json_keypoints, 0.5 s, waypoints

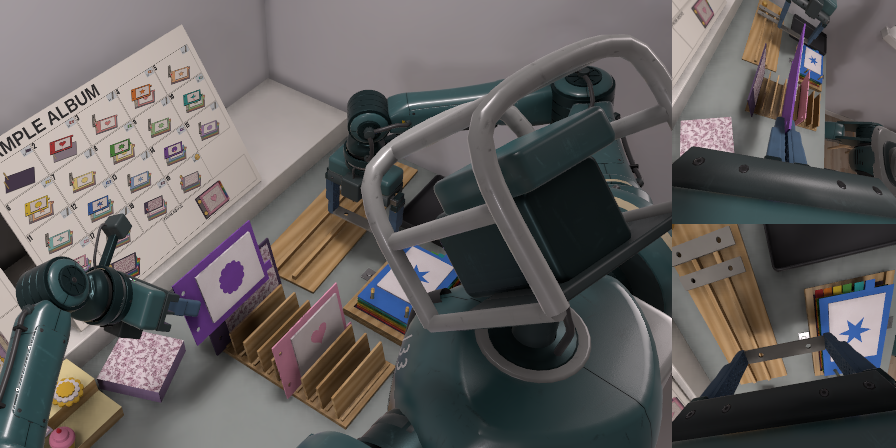R 470 -291 92, 1 1 -100, -99 -14 -1, 104. L 461 72 198, -12 -72 -69, -96 -10 27, 2. Base. Camera -147 456 1037, 48 -53 -70, -74 -67 0
{"right": {"points": [468.1, -291.4, 211.8, 531.2, -282.2, 92.6, 408.1, -299.3, 91.0]}, "left": {"points": [475.4, 158.0, 280.3, 451.1, 70.7, 200.9, 471.8, 72.8, 195.2]}, "base": [0.0, 0.0, 0.000]}

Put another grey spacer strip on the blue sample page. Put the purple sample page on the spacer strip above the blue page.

{"right": {"points": [367.6, -227.7, 212.4, 426.2, -220.9, 92.9, 310.9, -234.2, 91.9]}, "left": {"points": [558.1, 149.9, 258.4, 519.1, 58.8, 190.1, 535.8, 61.8, 179.5]}}
